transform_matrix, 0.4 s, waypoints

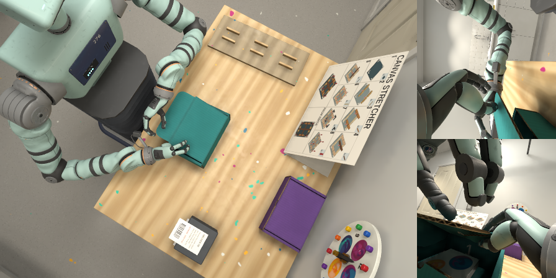R 459 -79 969, 46 77 -44, 66 3 75, 3, tips 7 27 104, 18 39 103, 1 46 105. L 358 -87 999, 47 -48 -74, 34 87 -34, 31, tips 11 -20 104, 18 -63 105, 4 -63 105. Base. Camera 608 -183 1902, -9 17 -98, 86 50 1
right matrix: -0.591 0.662 0.462 0.459 0.639 0.034 0.769 -0.079 0.493 0.749 -0.442 0.969; gripper: 0.003; thumb: 0.007 0.027 0.104; index: 0.018 0.039 0.103; middle: 0.001 0.046 0.105
left matrix: -0.813 0.344 0.469 0.358 0.094 0.873 -0.478 -0.087 -0.574 -0.345 -0.742 0.999; gripper: 0.031; thumb: 0.011 -0.020 0.104; index: 0.018 -0.063 0.105; middle: 0.004 -0.063 0.105
base: 0.000 0.000 0.000

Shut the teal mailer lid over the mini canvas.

right matrix: -0.591 0.661 0.462 0.459 0.638 0.033 0.770 -0.080 0.494 0.750 -0.441 0.970; gripper: 0.000; thumb: 0.015 0.050 0.095; index: 0.017 0.038 0.102; middle: 0.004 0.035 0.098
left matrix: -0.815 0.344 0.467 0.382 0.094 0.873 -0.479 -0.088 -0.572 -0.346 -0.743 0.970; gripper: 0.037; thumb: 0.015 -0.013 0.104
